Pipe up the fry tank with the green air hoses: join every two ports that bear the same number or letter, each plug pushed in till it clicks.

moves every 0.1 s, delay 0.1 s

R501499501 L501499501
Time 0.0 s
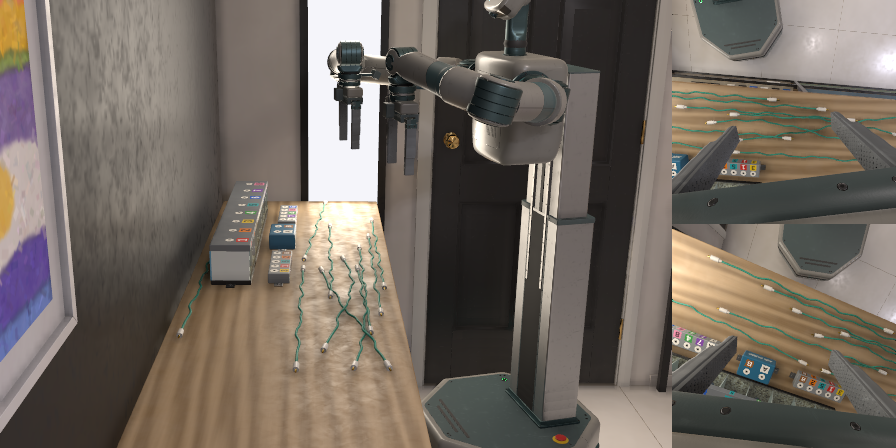C517 R509629875500600500525500403128e508580958 L540625776500600500525500403128e586570706

B500502499
B501509498
B502518495
R502499497 B503527492
B504535490
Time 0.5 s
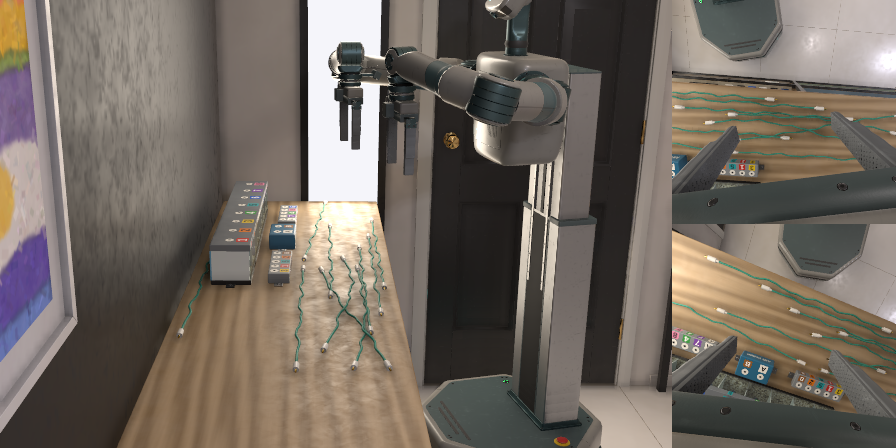C517 R509629874500600500524500403128e510580955 L540624775500600500524500403128e585570703

B505543489
B506550486
B507556484
B507561483
B508565482
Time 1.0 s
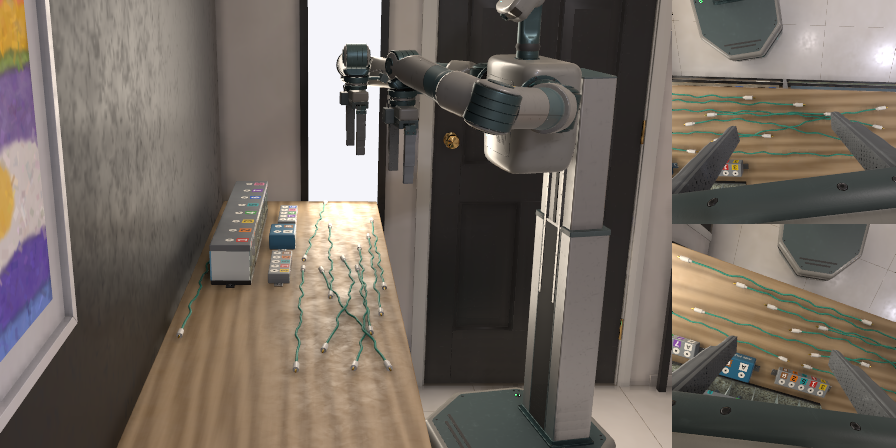C517 R513629855500600500519500402128e517580937 L539624755500600500519500402128e580570682

B508568481
B509569481
B508570481
B508569480
B508568480
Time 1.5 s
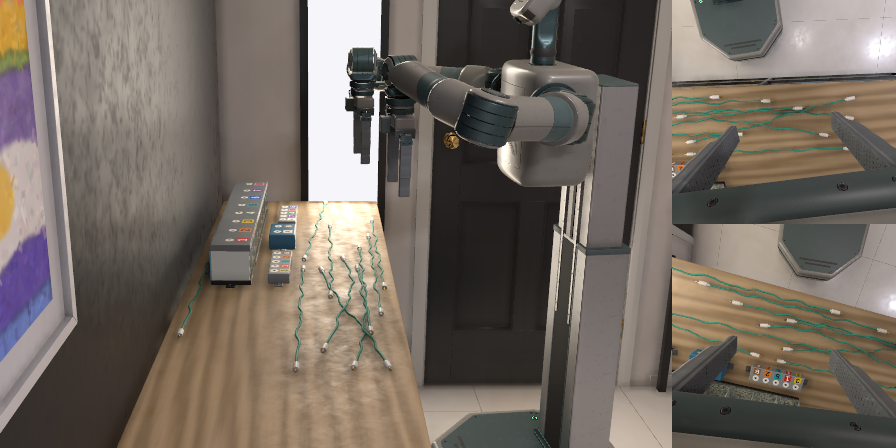C517 R517629824500600500512500401128e527580909 L535625722500600500512500401128e572570649

B508565482
L501499501 B507561483
B507555485
B506549486
B505543488
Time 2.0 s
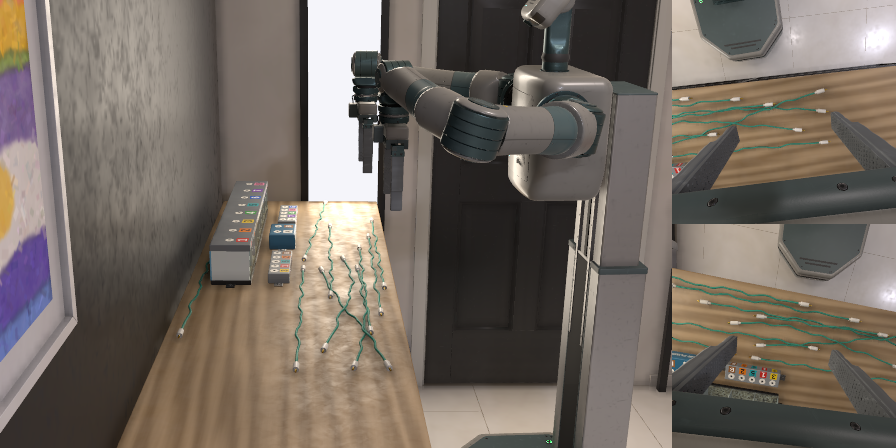C517 R519629800500600500506500400128e534580882 L530625697500600500506500400128e562570620

B504535490
B503527493
B502518495
B501509497
hold
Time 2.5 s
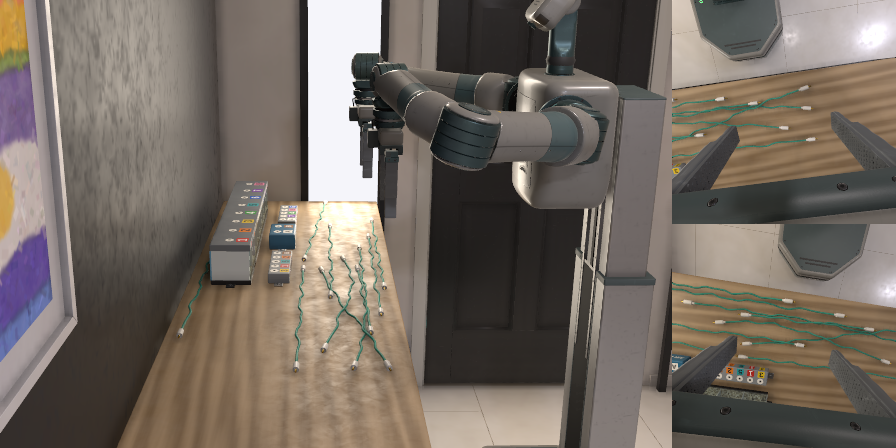C517 R519629787500600500502500400128e537580868 L527625684500600500502500400128e556569606

hold
hold
hold
hold
R501499499500500500460 L505501504503499498460
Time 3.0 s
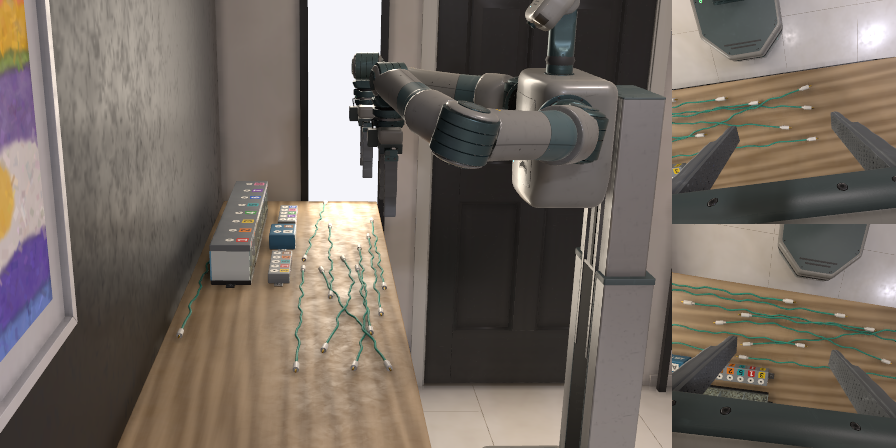C517 R519629788500600500502500400128e537580868 L527624684500600500502500400128e555570605

R501499500500500500460 L510503512507497496460
R501499501500500500460 L516504522511494492460
R501499501500500500460 L520505528515492490460
R501499500500500500460 L522504532517490488460
R502500499500500500474 L522501533519489487474
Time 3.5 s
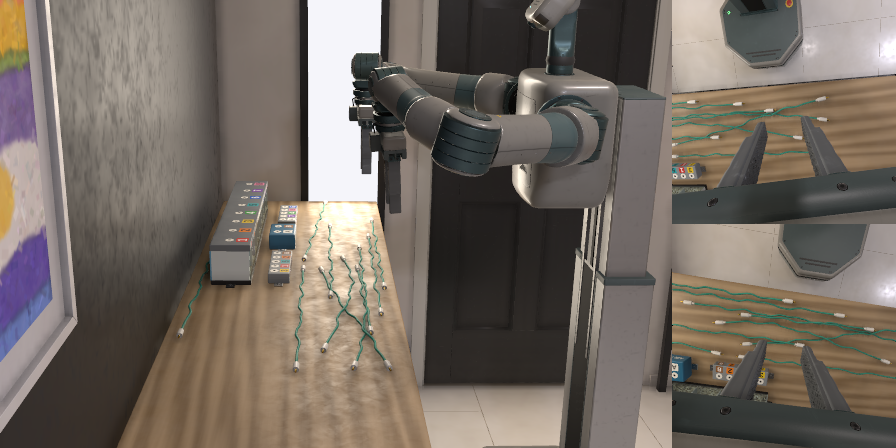C517 R519629787500600500502500400048e537580868 L531626689507599510507510401048e556572604

R507501496497501498500 L521498533519489487500
R512503491494503495500 L519495533518488486500e507514492
R519505484489505491500 L517492532518488486500
R525506478485507488500 L515490532517487486500
R528504475483508486500 L512488531517487486500
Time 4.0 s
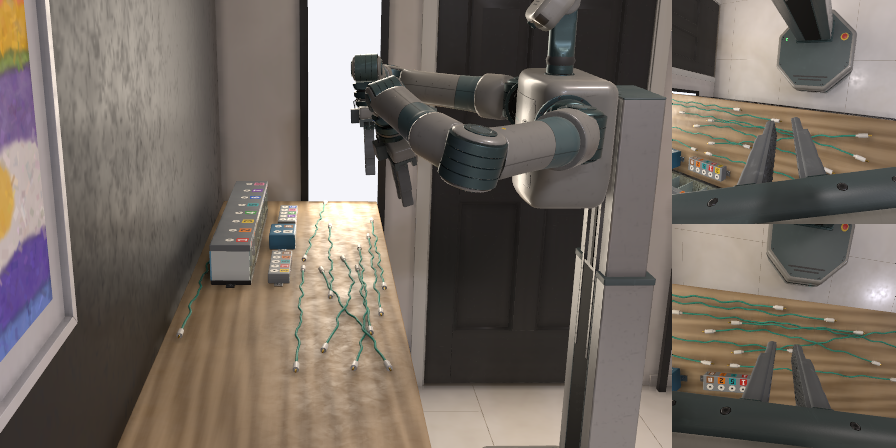C517 R523630784507600493498493400022e538582869 L539625704521589539529533410022e559578601

R529502473482509485500 L509486530516487486500
R528498472483510485500 L507484529516486486500
R527495472483510485500 L504482528515486485500
R524491473483511484500 L501480527515486485500
R522489474483511484500 L498479525515486485500
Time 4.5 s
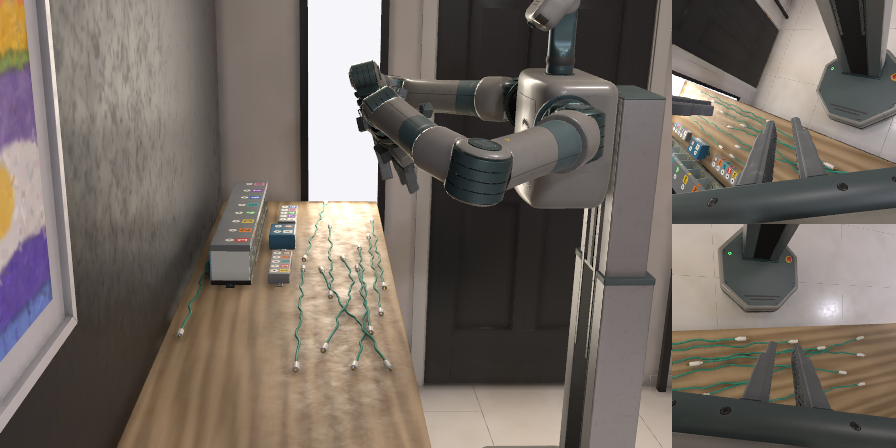C517 R534630773524592468482472406022e541590873 L542619716528573562552543426022e561584599

R519487474484512484500 L495478524515485485500
R517484474485512484500e509514509 L493478523514485485500
R514482475485512484500 L490478521514485485500e503510499
R511480475485513483500 L487478520514485485500e502509500
R508479476485513483500 L483478518513485484500
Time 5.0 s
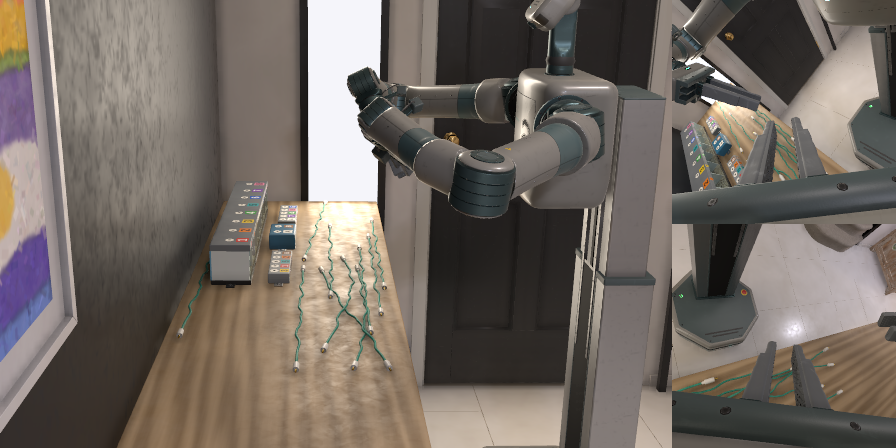C517 R540626763535577447461460417022e544596876 L539612724527555579572543446022e563589598

R505477477486513483500 L481478517513485484500
R501476479486513483500 L478478515512485484500
R498475479487513483500 L475479514512485484500
R494475480487514483500 L473480512512484484500
R492475481487514483500 L471481511512484484500
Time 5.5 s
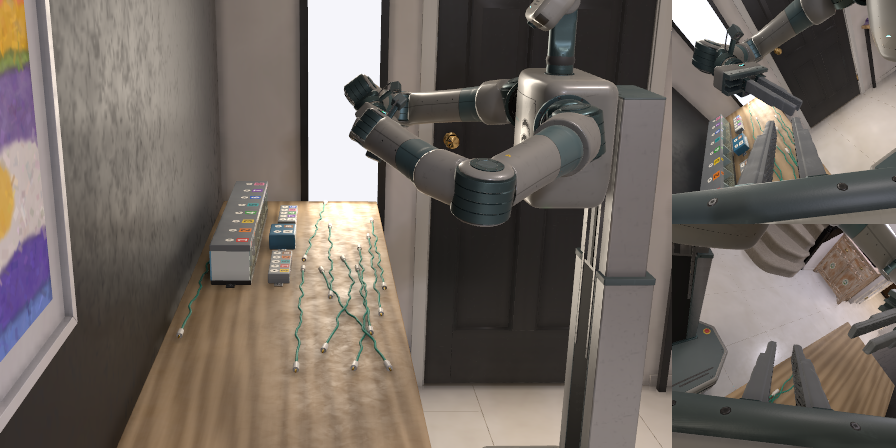C517 R541617754539556427438458434022e548602878 L531603731519535592590532470022e563593598

R488475482488514483500 L468483509511484484500
R485475483488514483500 L466484508511484483500
R481475484488514483500 L464486507511484483500
R478475485488514482500 L462488505511484483500
R476476487489514482500 L460490503510485483500e495508505
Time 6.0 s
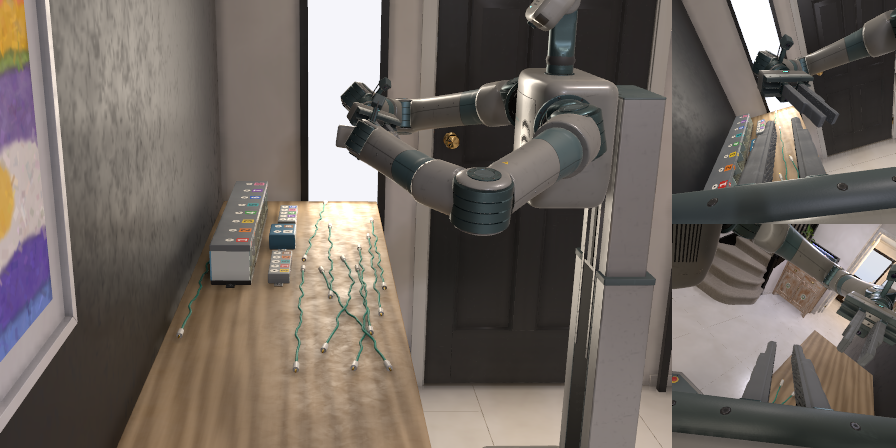C517 R535606746533532411416468457022e550608879 L516596735502515599599510497022e563597599

R473478488489514482500 L459492502510485483500e494507506
R470479490490514482500 L458494501510485483500e494504505
R467481491490514482500 L457497500510484483500e493506507
R465482492490514482500 L455500498509484483500e492506508
R463484493490515481500 L454502497509484482500
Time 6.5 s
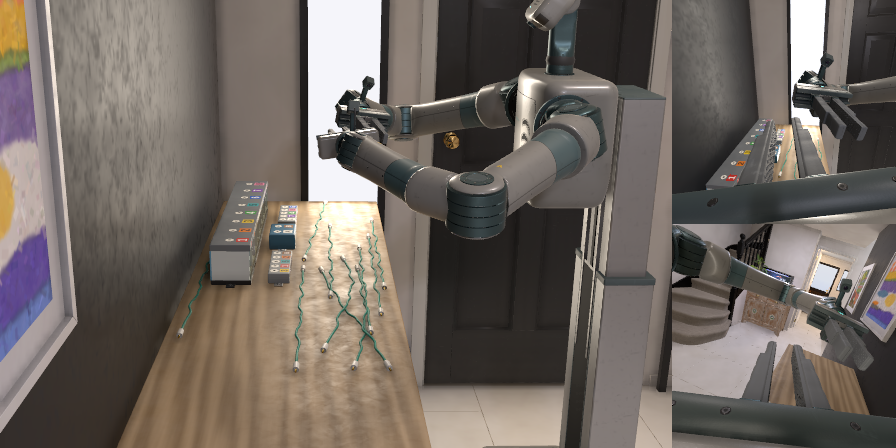C517 R525598742522513403404485476022e550612878 L500594735485504599598488515022e561599601

R460487494490515481500 L454505496509484482500
R459488495491515481500 L455508496508484482500
R457491496491514482500 L454511494508484482500
R456493497491514481500 L454513494508484482500
R454497498491514481500 L454516493508484481500
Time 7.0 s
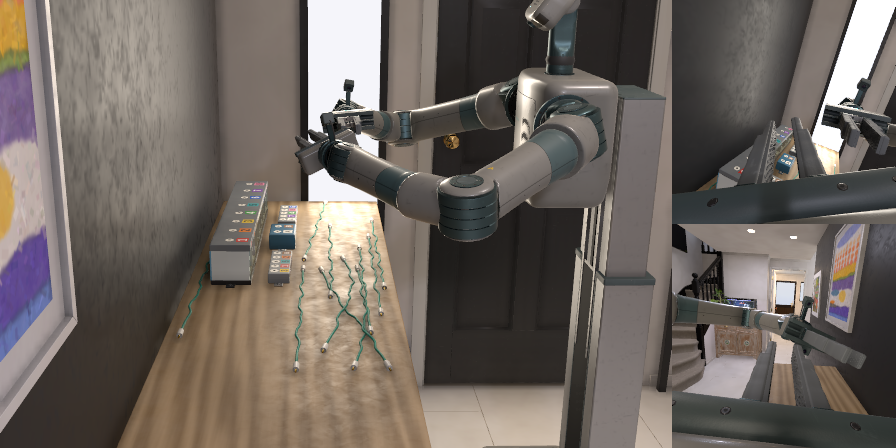C517 R506593739502496400401512497022e550616876 L479597733462498593584459534022e558601604

R453499499492514481500 L455519492507484482500
R452502500492514481500 L455521490507483482500
R452504501492514481500 L455523487506482484500
R452508502492514480500 L455526483504481484500
R452511502493514480500 L456527480503480485500
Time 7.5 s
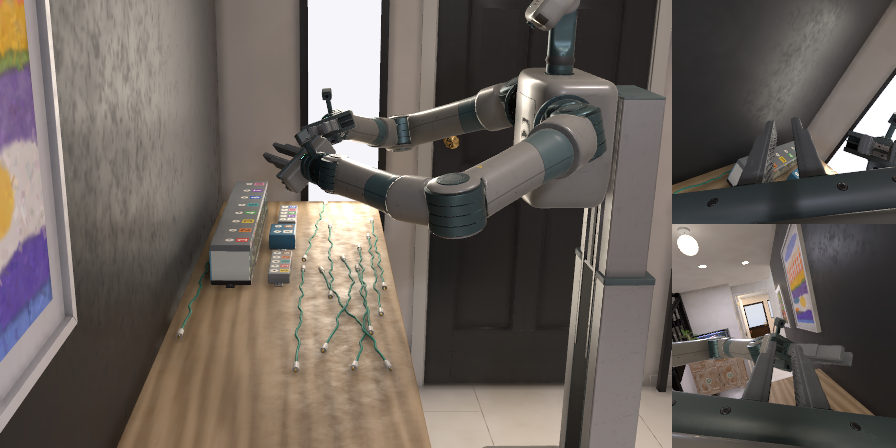C517 R489593738483488402408536511022e548619872 L462604730444501583565438544022e553601608

R452514502493514480500 L457529478502479486500
R452516503493514480500 L460531476502479486500
R453520503493514480500 L462534474502479486500
R453523504494514480500 L466536474502479485500
R454526506495515481500 L469538474501479485500
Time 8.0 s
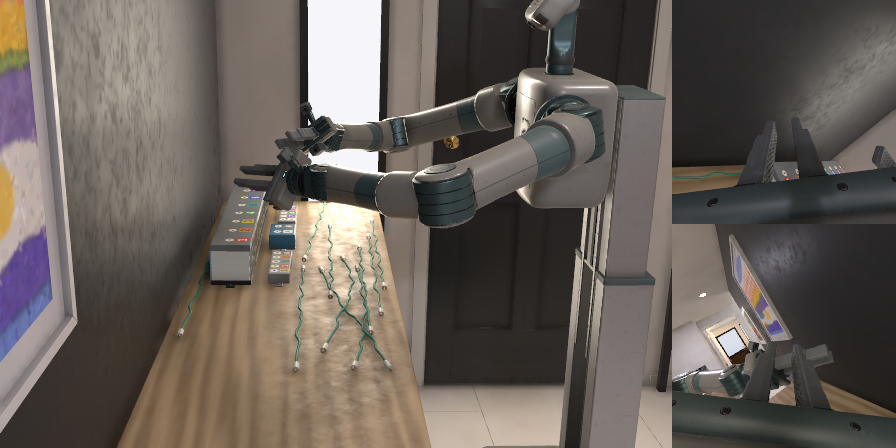C517 R467600739459487410427564523022e545619868 L443618720423512562533424556022e549598612

R454528510496517482500 L472539473501479485500
R455530515498519483500 L476541473500479485500
R456532519499520484500 L480542472500479485500
R457533522501520485500e487481492 L484538472499480484500
R460535523501520485500 L488533471499480484500
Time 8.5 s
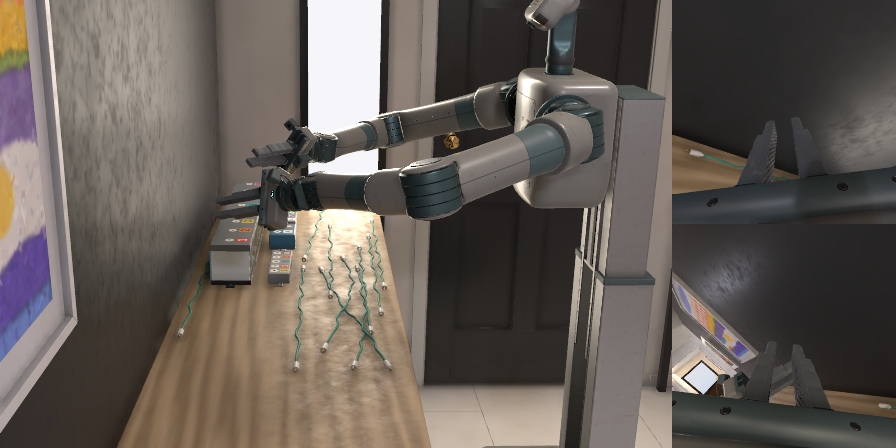C517 R448612743437496423452581535022e540615865 L432635709412529539500420559022e544596617

R463537525502520484500 L492522472499480484500
R466539527502520484500 L496514472498480484500
R470540528502520484500 L500506472498480485500
R474542529502520484500 L504504473497480484500
R478539529503520484500 L508505474497480484500
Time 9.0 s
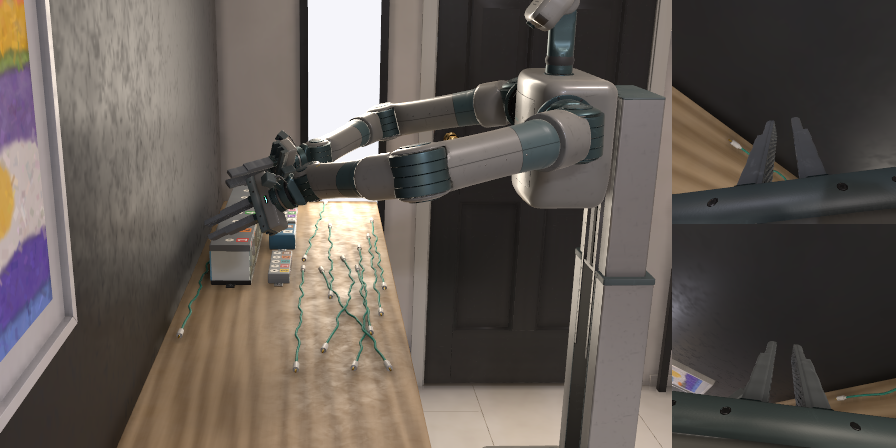C517 R432628753419513443482587545022e536609862 L429643697414548514466424556022e539590622

R481536530503520484500 L511507475497480484500
R485528531503520484500 L516513476496480484500
R490522531503520484500 L520520476495480484500
R494515531504520484500 L524526478495481484500
R498512532505519484500 L527532479494481484500
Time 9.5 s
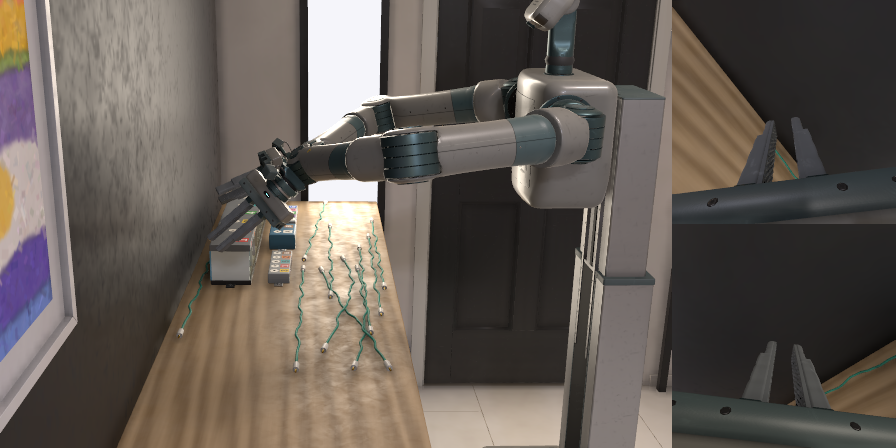C517 R425641766412533467514586549022e532603858 L434648687426566489437437545022e535583628

R502512531505519483500 L530537480494481484500e487506523
R506515531505519483500e492484489 L533542482494482483500e487510525
R511519530505519483500e490484485 L536548484493482484500e488515526
R515523530505519483500 L538554486493483484500
R518525529506518483500 L541558487492483484500
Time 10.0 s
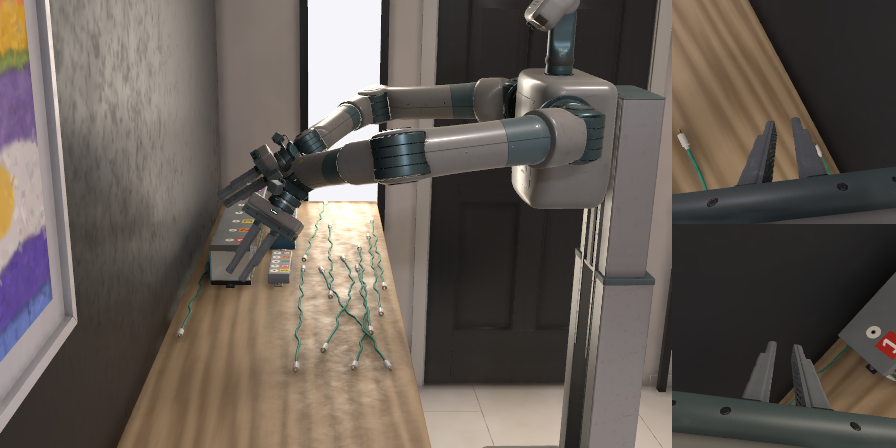C517 R426647778417555493546576546022e529595854 L446665680449579467415457530022e531585636

R520528527506517484500 L541555489492484484500
R516520520505512488500 L531539492494489489500
L518521496496494494500
R506503504
hold
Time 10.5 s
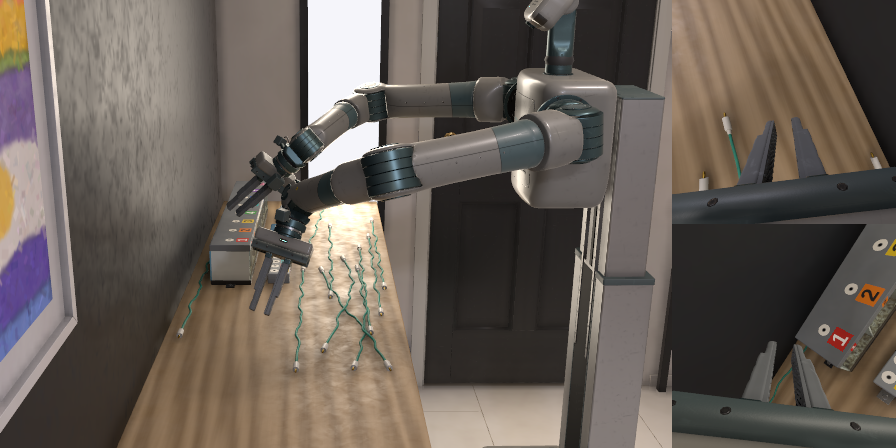C517 R431656787427568511566563541022e526592849 L458682676469582453405474518022e527595644

R502499500500501500500
L501499501
hold
hold
hold
hold
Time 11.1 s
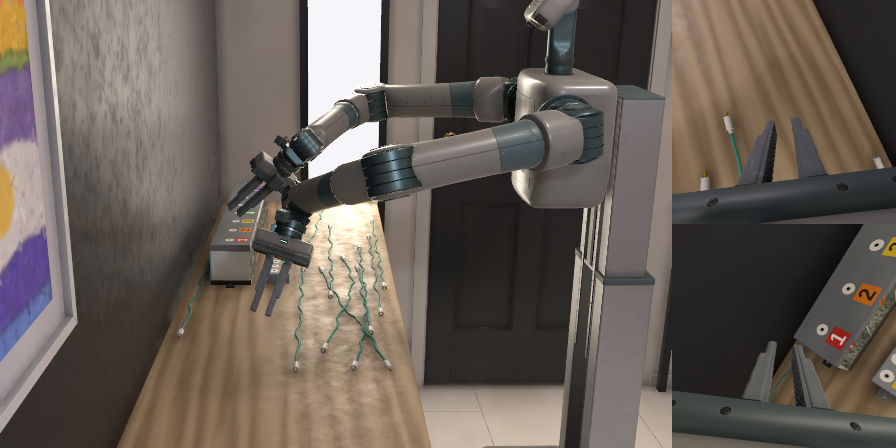C517 R432656787428568512566563540022e526592849 L459682676469582453405475518022e527595645

R502498501 L502498500
hold
L502498500
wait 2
R511510508502505495500 L516514498497494494500
R520523517505511490500 L531529496494489489500
R529535522507515485500 L544538496491486485500
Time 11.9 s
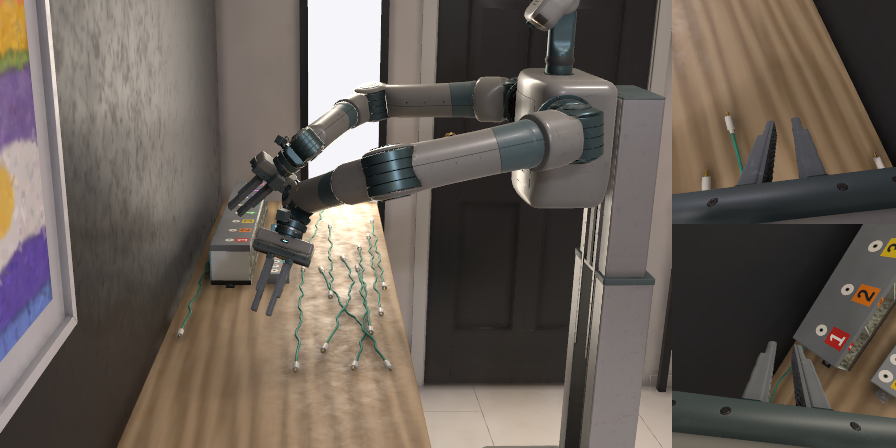C517 R433656788429569513567562540022e526592849 L460683676470583452404476517022e527596645

R534541524508516484500 L547536496490486484500e494527532
R539545523508517483500 L542527497490488486500
R542548522508517483500e493516478 L534518499492490488500
R544549520509516482500e493520475 L522509499
R546548518510516482500
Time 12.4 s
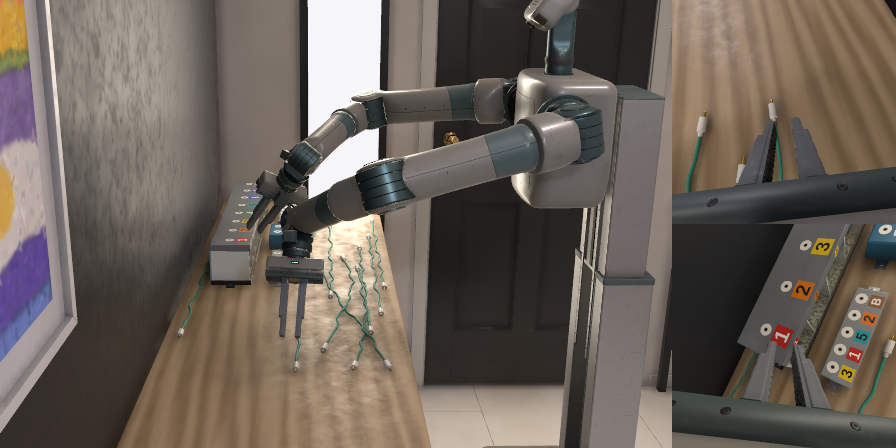C517 R444671796447579532584544530022e524597843 L475696675495580440400495502022e525605655

R548545516510515482500
R549540515510515483500 L503499500
R550534514511515483500
R549528512511514483500
R543520509510512485500
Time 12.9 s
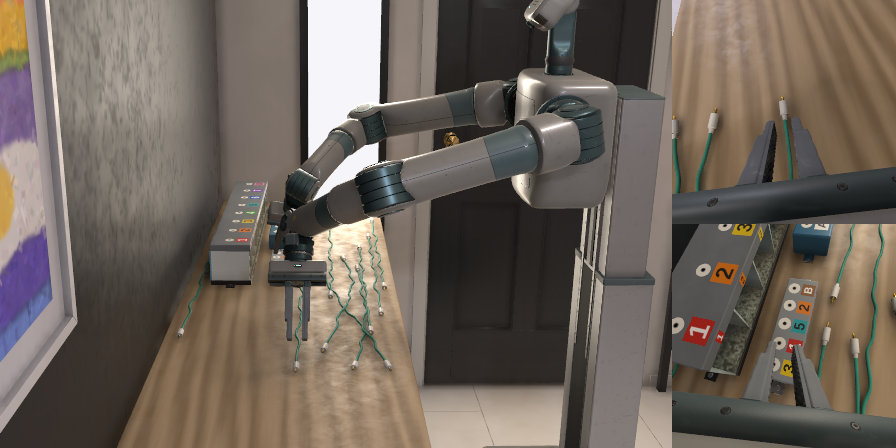C517 R464691804479582553598517513022e523606835 L479697675501578437400500499022e525606657

R535513506508509488500
R522506503505506492500
R512502502
hold
hold
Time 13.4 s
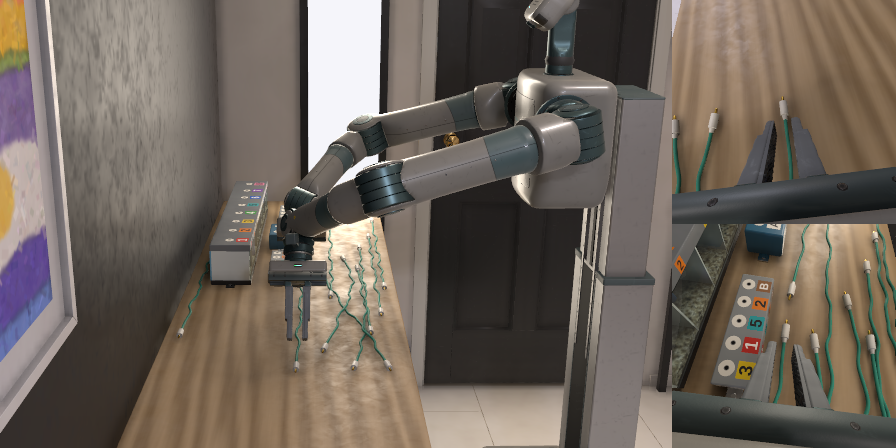C517 R476697807499578563600500501022e523612829 L479697675501578437400500499022e525606657

hold
R501503507502500500500 L501503493498500500500
R500508516504501500500 L500508484495501500500
R500515527507501500500e502508497 L500515474492501500500
R500519532508501500500 L500519468491501500500
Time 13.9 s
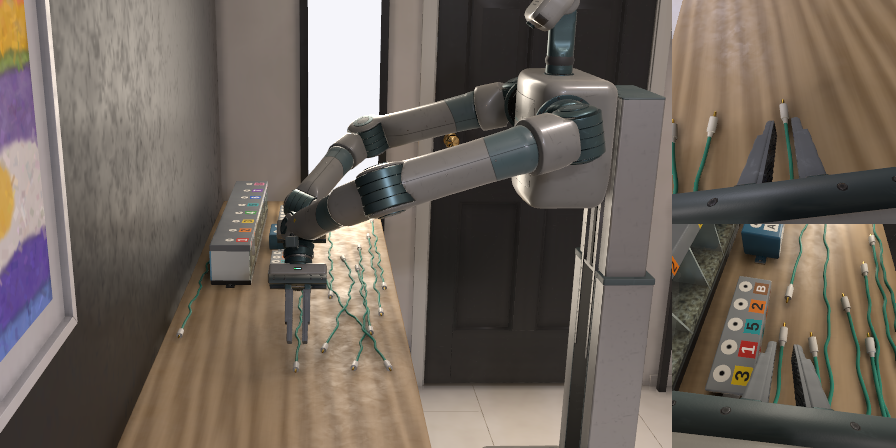C517 R477698809500577564600500501022e523613829 L479698673501577436400500499022e525607657

R501520528507501500500 L501520473493501500500
R501518520 L501519480495501500500
R501515512 L501515489
R501511506501500501500 L501511494
R501507503
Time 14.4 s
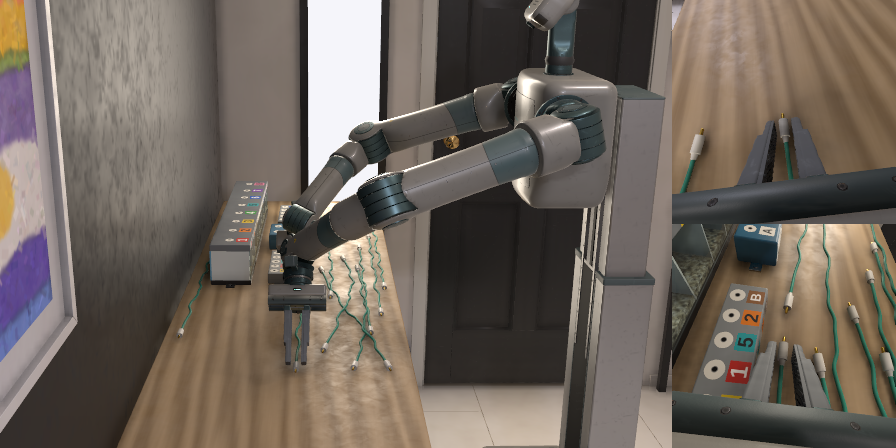C517 R476706818501571570600499499022e524617829 L479706664500571429400500500022e526613657

L501503499
hold
hold
R501501501500500500478 L501501500500500500478
hold
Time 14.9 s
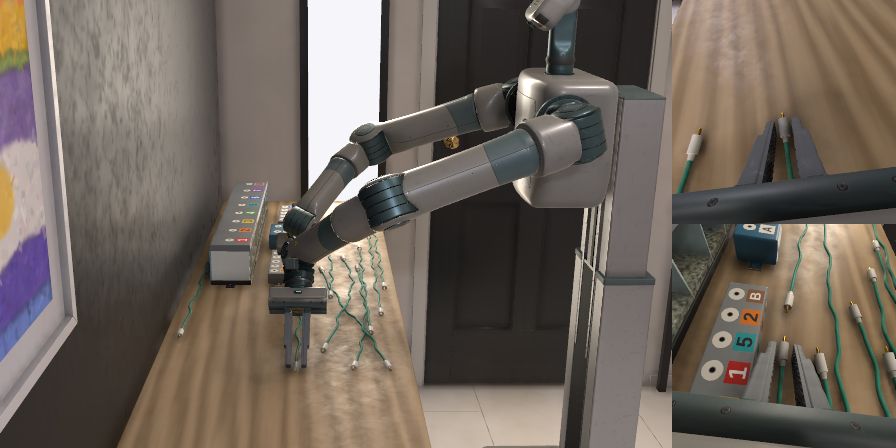C517 R476708819500571571600500499022e525618828 L479707663500570429400500500022e527614658

hold
hold
hold
hold
R501497499499500500500 L501497501502500500500
R501491498497500500500 L501492502504500500500
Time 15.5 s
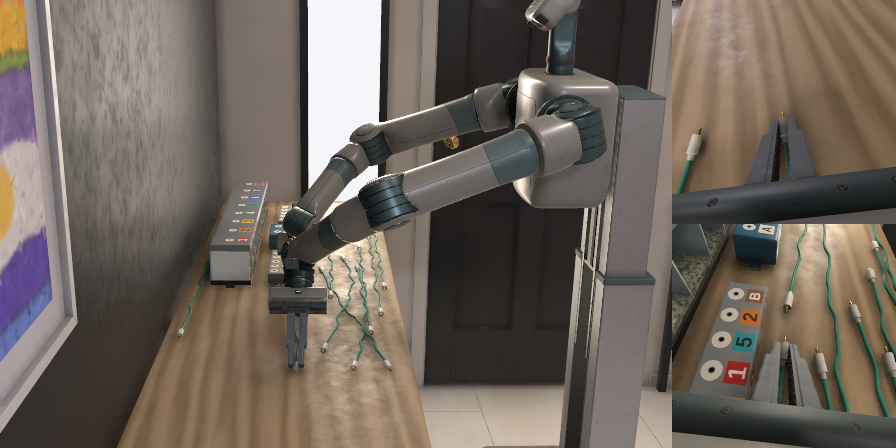C517 R476708819501571571600500499011e525618828 L479707663500570429400500500011e527614658

R501481496490500500500 L501481503510500500500
R501470495483500501500 L502470505516500500500
R501460495478500501500 L502460505522500500500e508465453
R505455494476500501500 L506456506524500500500
R520457493476500500500e517472555 L523461506521499499500
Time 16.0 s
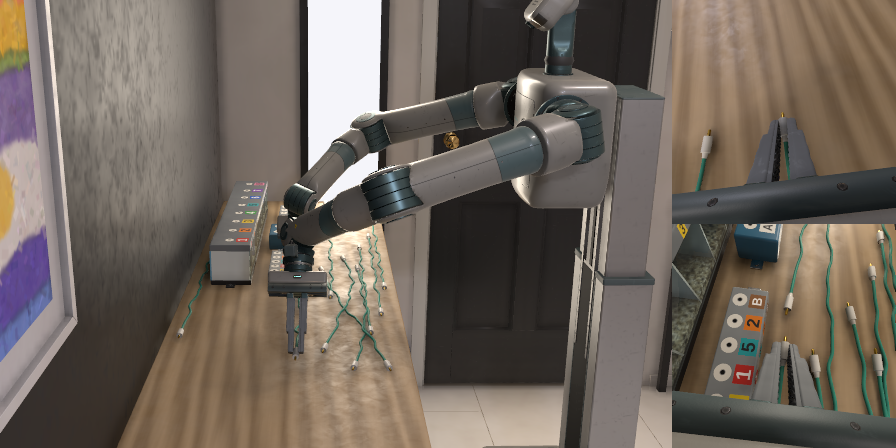C517 R476700818500580560600500500011e526612839 L478700665499580440400500501010e528606647

R538462493478500500500e523477557 L543471505517500499500
R551466493480500500500 L559478505513500499500
R555469494482500499500 L567481504511500499500
R547475495485500499500 L570482504510499499500
R534482497489501499500 L570483504510499499500
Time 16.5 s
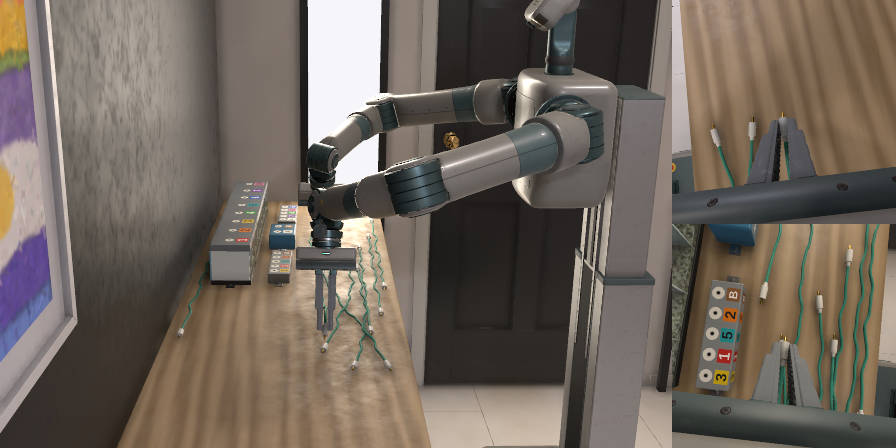C517 R492684815499595531600501500011e535602863 L497687667499593462400499501010e538597625

R520490498 L568484504510499499500e529493463
L564485503509500499500
L552488503507500499500
R502499500 L539491502505500499500
L523495502
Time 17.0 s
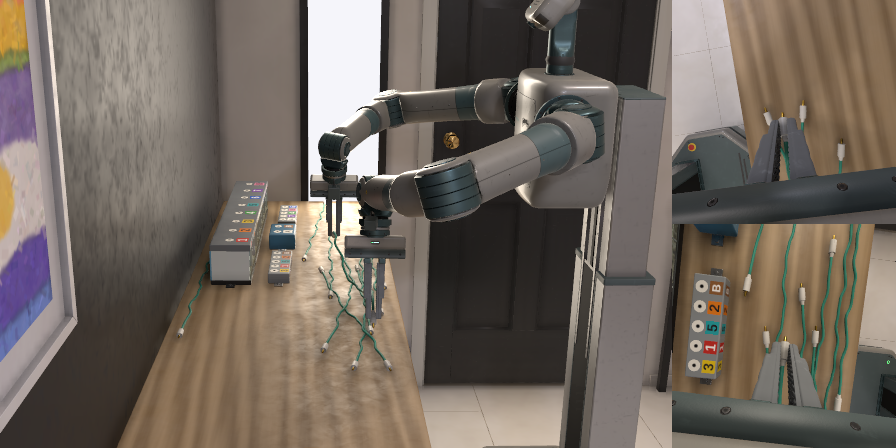C517 R498680814500597524600500499011e541601871 L520682669499596473400499501010e550595610

L512497501502499499500
hold
hold
hold
hold
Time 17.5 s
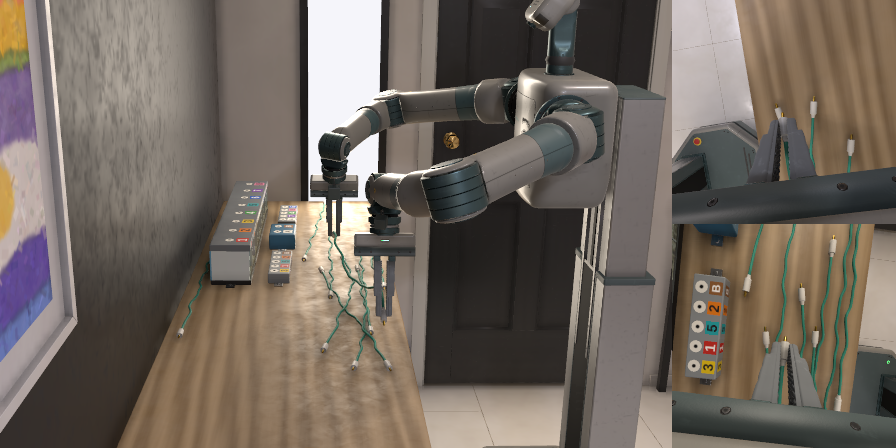C517 R498681814500597524600500499011e541601871 L525680669500597476400500500010e553595607

hold
hold
B501497498
B503490494
B505481488
B508471482
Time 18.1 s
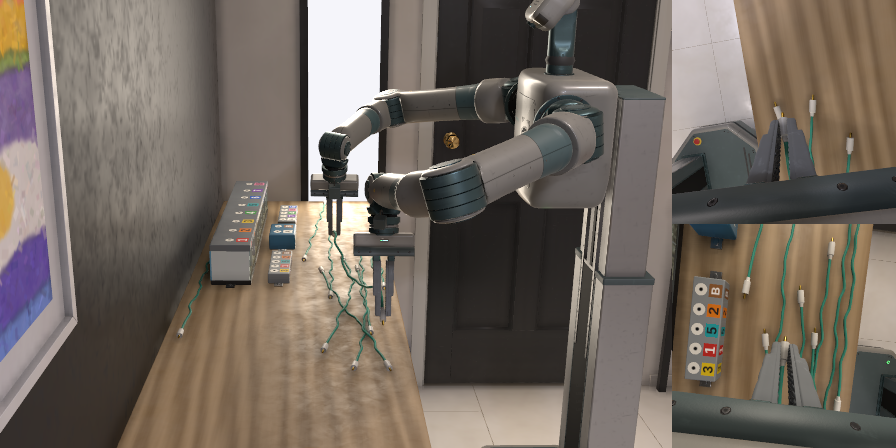C517 R498680816500597524600500498011e541601873 L525681671500597477400500501010e551595609

B511462476
B513455471
B514448466
B515442462
B516438460
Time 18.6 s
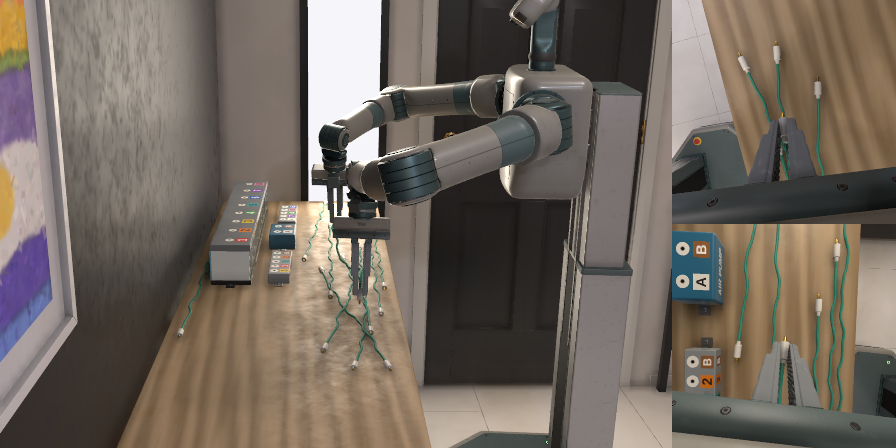C517 R500681852503597524599500489011e548601904 L512681704498597477401500510010e532595640

B516436458
B517434456
B517433456
B517434457
B516437459
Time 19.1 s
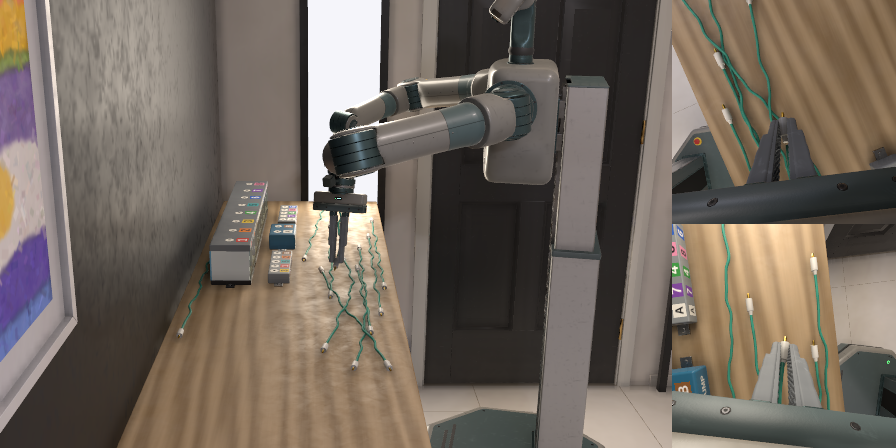C517 R510681908506597523596500473011e566601951 L499680761494597477403500526010e509595694

B516441462
B514446465
B513453469
B511461474
B509469480
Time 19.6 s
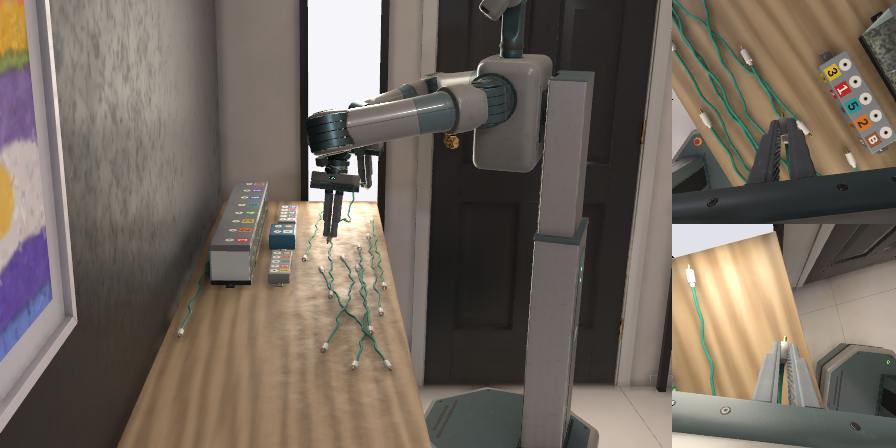C517 R525681952509597522592500461011e588601991 L495680808491597478407500538010e496595743

B506478485
B504487491
hold
R500498497
hold
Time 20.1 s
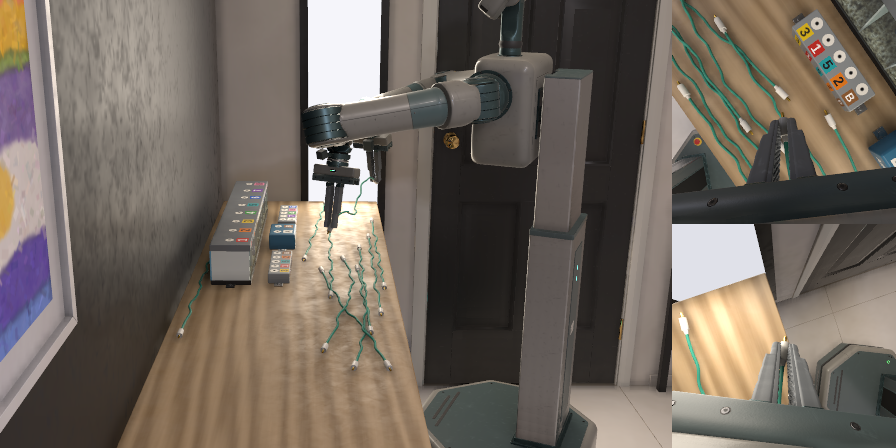C517 R534681972510597521590500456011e596601999 L495680829490597478410500543010e493595761

hold
hold
hold
hold
hold
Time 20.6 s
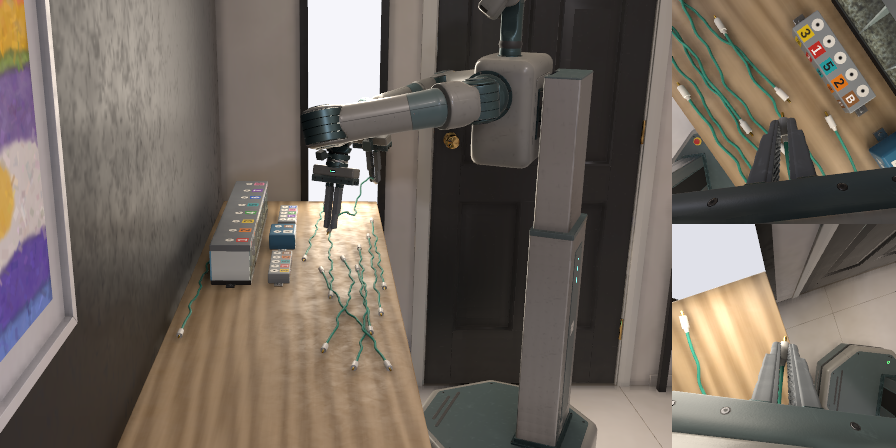C517 R534681971510597521590500456011e596601999 L495680828490597479410500543010e493595761

hold
R498498498499501501500 L498498502502498499500
R495497496497503502500 L495496505504495498500
R489496493494506503500 L489492510508491497500
R485494489492508505500 L484489515511487496500
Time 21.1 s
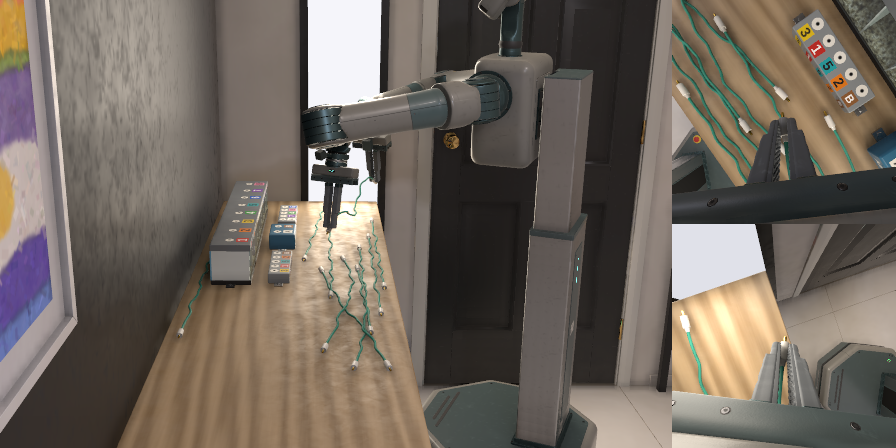C517 R533680971510597521589500455011e596601999 L495680829490597479409500542010e493594760

R480493486490510506500 L480487519514484496500
R477492485489512508500 L477486521516482496500
R475491484488513509500 L475485522517481496500
R474491484488513509500 L474484522518481497500
R473490484488513510500 L474484522518480498500
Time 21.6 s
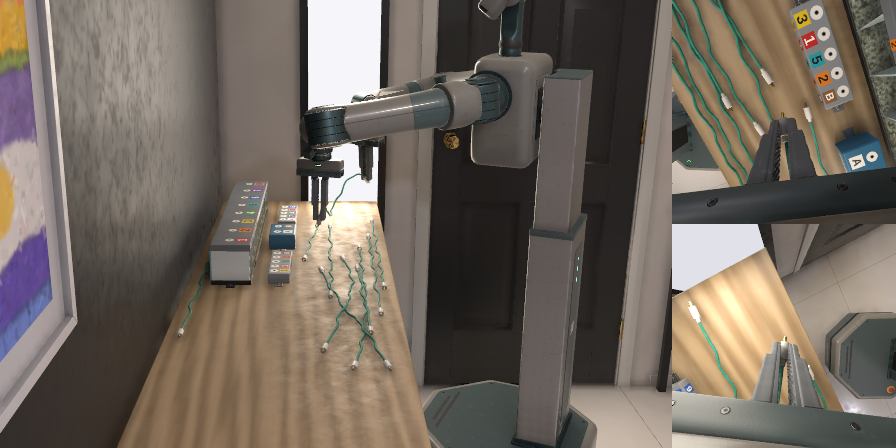C517 R525678966504600506582501443011e596602999 L486676836499600497402500521010e495593755

R472490483488513510500 L473486522518480499500
R472491483488513511500 L471489522518481500500
R472492484489513511500 L469493521518481501500e506506490
R471493484490513512500 L469497520518481502500e506506490
R471493485490514512500 L467498520518481503500
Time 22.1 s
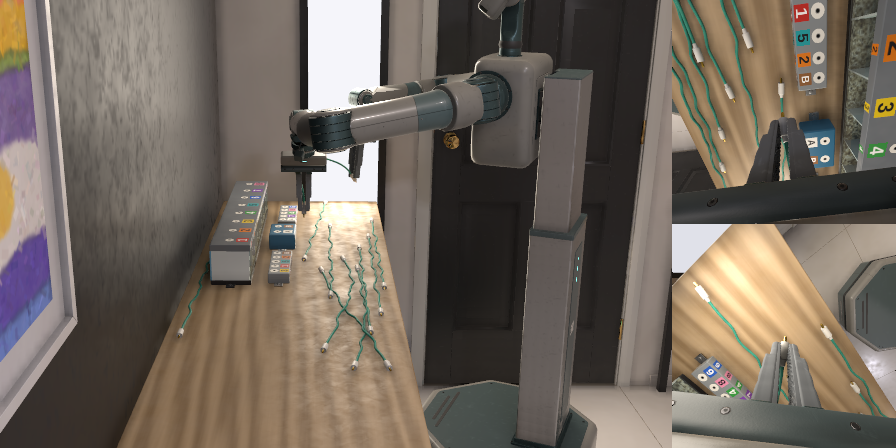C517 R513675959490599490570500429011e597605999 L475671845499598521400500494010e498595749

R471493485490514513500 L466499519517481503500
R471493485491514513500 L465500519517481504500
R470493485491513514500 L465499519517480505500
R470493486492513514500e500511497 L465500518517480507500
R470493486492513514500e500511497 L465499517516480508500
